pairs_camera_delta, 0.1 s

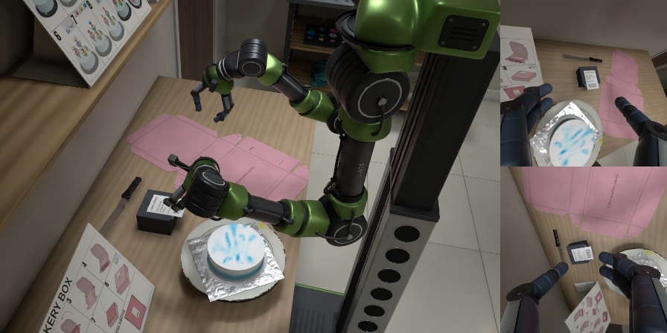R -120 -160 1395, -28 67 68, 91 42 -4, 44, tips 0 -31 145, 12 30 146, -12 30 146. L -166 47 1181, -48 21 85, 43 -79 44, 92, tips 0 56 145, 12 -53 147, -12 -53 147. Base. Camera 1221, 5 -74 -68

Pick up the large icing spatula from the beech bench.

R: position x=+2 y=+0 z=-1 rotation rx=+0.1 ry=+0.0 rz=+0.1 grip=+1 thumb thumb_x=+0 thumb_y=+0 thumb_z=+0 index index_x=+0 index_y=+1 index_z=+0 middle middle_x=+0 middle_y=+1 middle_z=+0 | L: position x=+2 y=+0 z=-1 rotation rx=+0.1 ry=-0.1 rz=+0.1 grip=+1 thumb thumb_x=+0 thumb_y=+0 thumb_z=+0 index index_x=+0 index_y=+0 index_z=+0 middle middle_x=+0 middle_y=+0 middle_z=+0 | base forward=+30 left=-13 turn_left=+2.2
